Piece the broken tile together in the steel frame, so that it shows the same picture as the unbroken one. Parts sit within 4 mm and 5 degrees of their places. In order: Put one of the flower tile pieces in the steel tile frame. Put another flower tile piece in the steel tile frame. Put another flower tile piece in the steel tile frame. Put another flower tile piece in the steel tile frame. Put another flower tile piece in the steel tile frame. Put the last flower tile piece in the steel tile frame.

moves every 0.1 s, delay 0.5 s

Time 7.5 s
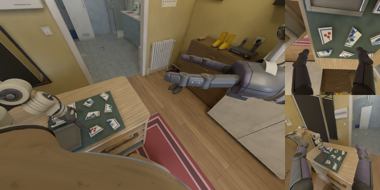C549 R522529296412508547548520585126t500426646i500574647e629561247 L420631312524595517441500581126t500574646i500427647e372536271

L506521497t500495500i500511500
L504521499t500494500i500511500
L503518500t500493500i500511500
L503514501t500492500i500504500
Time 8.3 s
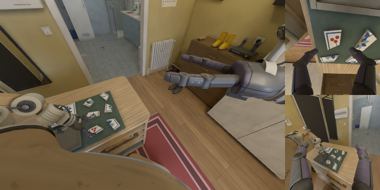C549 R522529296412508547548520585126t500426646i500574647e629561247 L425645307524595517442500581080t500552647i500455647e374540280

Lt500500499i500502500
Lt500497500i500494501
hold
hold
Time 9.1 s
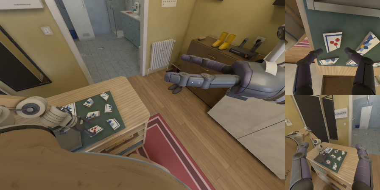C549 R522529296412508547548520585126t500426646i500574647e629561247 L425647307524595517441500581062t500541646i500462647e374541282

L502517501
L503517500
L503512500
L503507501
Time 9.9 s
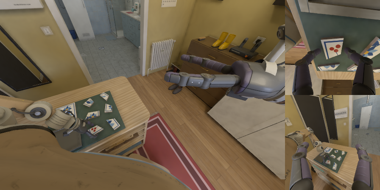C549 R522529296412508547548520585126t500426646i500574647e629561247 L425655307524596517442500581064t500541646i500460647e377545287

L503502500500500501500t500488500i500512500
hold
Lt500488499
Lt500500499i500512500
Lt500497499i500505499
L502502502t500491498i500512498
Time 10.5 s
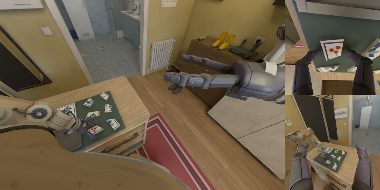C549 R522529296412508547548520585126t500426646i500574647e629561247 L425656307524596517442500581064t500541646i500460646e377545288

Lt500485496i500519495
Li500522495
L503501501t500488497i500523495
L503498501i500522495
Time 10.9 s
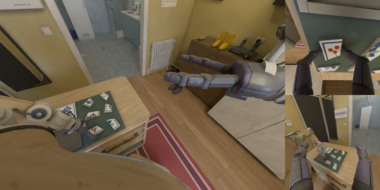C549 R522529296412508547548520585126t500426646i500574647e629561248 L425656307524596517442500581050t500532646i500465647e377545288

L503492501
L503484501t500487497
L500478500499504501500
L494476499499510502500
L485479498499519504500
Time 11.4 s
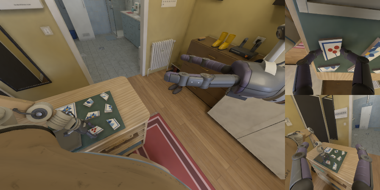C549 R522529296412508547548520585126t500426646i500574647e629561247 L425655307523596517442500581046t500529646i500466647e377545287

L475487497498527505500
L468494496498533506500
L465498495498537505500
L465500495497537504500
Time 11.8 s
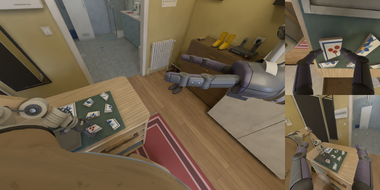C549 R522529296412508547548520585126t500426646i500574647e629561247 L423647307523596516448499585046t500529646i500466646e374540281

L465500495497537502500
L465500495497538501500
L465500495497539500500
L465501495497539498500
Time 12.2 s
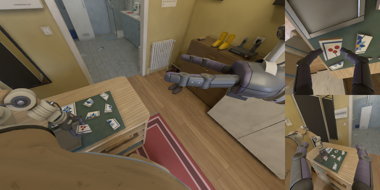C549 R522529296412508547548520585126t500426646i500574647e629561247 L409643304521598504492498600046t500529646i500466646e373535274

L466502495496537497500
L469504496496535496500
L473507496497531496500
L480510496497524496500
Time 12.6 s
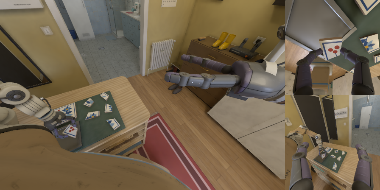C549 R522529296412508547548520585126t500426646i500574647e630561247 L392643302517598490546502589046t500529646i500466646e373533274

L490510498498514498500
L499508499499506499500
L503505499
hold
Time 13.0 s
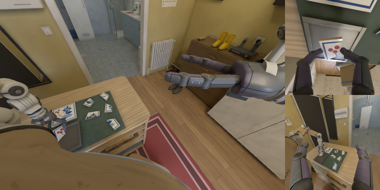C549 R522529296412508547548520585126t500426646i500574647e630561247 L377645299514596477583501555046t500529646i500466646e374535279

L505501500
hold
hold
L504500499
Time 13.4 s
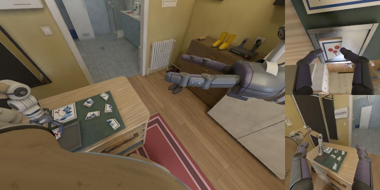C549 R522529296412508547548520585126t500426646i500574647e630561247 L373648299513595473590500543046t500529646i500466646e375537282

L505501499
L505501499500500500500
L506504499
L507507498500500500500
L506509499
L505509499
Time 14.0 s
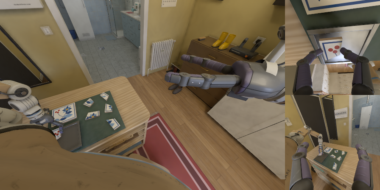C549 R522529296412508547548520585126t500426646i500574647e630561247 L373649299513596473590500543046t500529646i500466646e375537283

L504508500
L503506502
L502503503
L503501503
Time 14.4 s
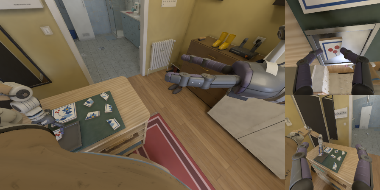C549 R522529296412508547548520585126t500426646i500574647e630561247 L374651298513596474590500543046t500529646i500466646e375538284

hold
hold
hold
Lt500493498i500511498
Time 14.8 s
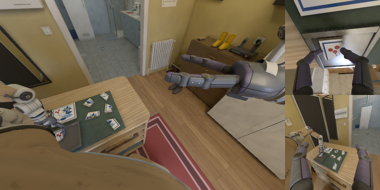C549 R522529296412508547548520585126t500426646i500574647e630561247 L373654299513596474590500543046t500529646i500466646e376540285

Lt500501500i500501500
Lt500502500i500498500
Lt500504500i500496500
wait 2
Lt500504500i500501500
Lt500503500
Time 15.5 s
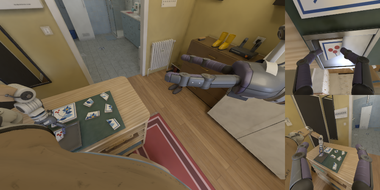C549 R522529296412508547548520585126t500426646i500574647e630561247 L373654300513596474590499543049t500530646i500465647e376540286

L504500500
L504500500499499501500
L504499501499499503500
L504498502497500505500
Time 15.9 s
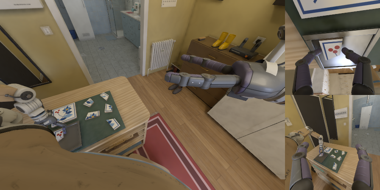C549 R522529296412508547548520585126t500426646i500574647e630561247 L373654300513596474590500543055t500534646i500462646e376540286

L504497501496500506500
L504498501497500505500
L503499499
L501500497499499501500
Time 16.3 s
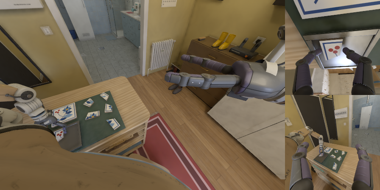C549 R522529296412508547548520585126t500426646i500574647e630561247 L373654300511596474590501543056t500536646i500463647e376541286

L497500495
L494500494
L493499493
L494499494
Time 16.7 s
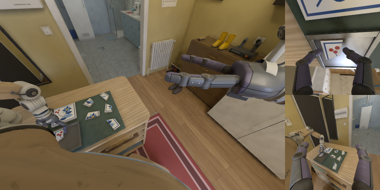C549 R522529296412508547548520585126t500426646i500574647e630561247 L372653300505595471590509542056t500536646i500463647e377542287

L497500495
L501500497
L503500498
hold
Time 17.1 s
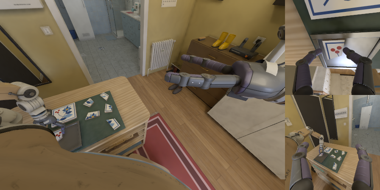C549 R522529296412508547548520585126t500426646i500574647e630561247 L369653298504595470590509543057t500537646i500463647e376541286

hold
hold
Lt500499500
L503500499
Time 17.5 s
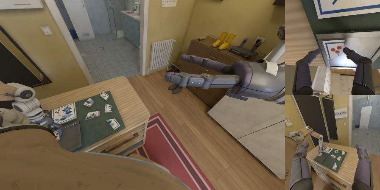C549 R522529296412508547548520585126t500426646i500574647e630561247 L367653297504595470590509543057t500537646i500463647e376540286

hold
Lt500498500
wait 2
L506500500t500499500i500499500
L507499501
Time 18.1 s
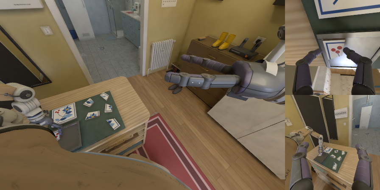C549 R522529296412508547548520585126t500426646i500574647e630561247 L366653297504595470590509543058t500538646i500463647e376540286

L508494501
L508489502
L509484503500497501500t500501500
L509483504500494502500
L513488511501485505500
L518494519502476509500
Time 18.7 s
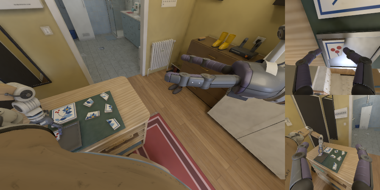C549 R522529296412508547548520585126t500426646i500574647e630561247 L367652298504595470590509543058t500537646i500463647e376540285

L522498525503469511500
L524500528504466512500
L524501529505464512500
L524500529506463511500
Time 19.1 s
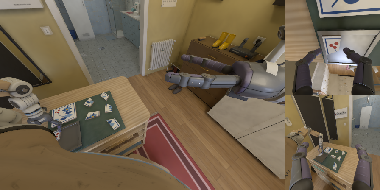C549 R522529296412508547548520585126t500426646i500574647e630561247 L369646301503596473585512552058t500538646i500463647e375537283

L524500528506462511500
L525501529506462510500
L525501530507462509500
L524501529508462508500
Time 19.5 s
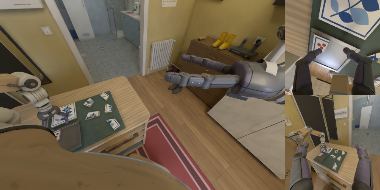C549 R522529296412508547548520585126t500426646i500574647e630561247 L377645313498598480548519586058t500538646i500463647e377540287

L524500528509462508500e508506513
L525500528509462507500e510505514
L525500530510462506500e511505515
L524501529510462505500
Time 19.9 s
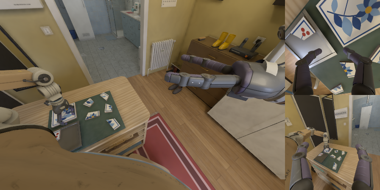C549 R522529296412508547548520585126t500426646i500574647e630561247 L385645325493599487493512599059t500538646i500463647e381545294

L524501529511462504500
L524501529511462504500
L524501529512462503500
L524501529512462502500
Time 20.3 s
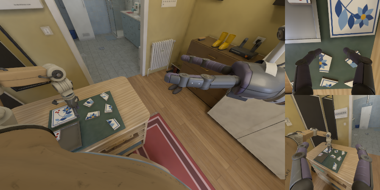C549 R522530296412508547548520585126t500426646i500574647e629561247 L394645338487599496442496581059t500538646i500463647e386548302

L523501529513462501500
L523501529513463501500
L524501529514463500500
L523501529515463499500
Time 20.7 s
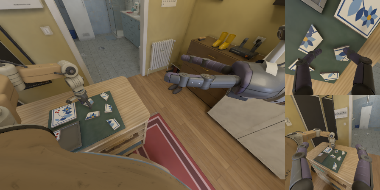C549 R522530296412508547548520585126t500426646i500574647e629561247 L403645351482598504409482536059t500538646i500463647e395552311

L523501529516463498500
L523502529516464498500
L521503526514468497500
L518504522512473497500
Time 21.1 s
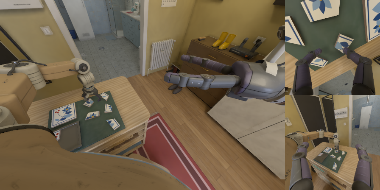C550 R522530296412508547548520585126t500426646i500574647e629561247 L411645364477597511404479480059t500538646i500463647e405556318

L512506514509482498500
L507506507505491499500
L504505503
hold
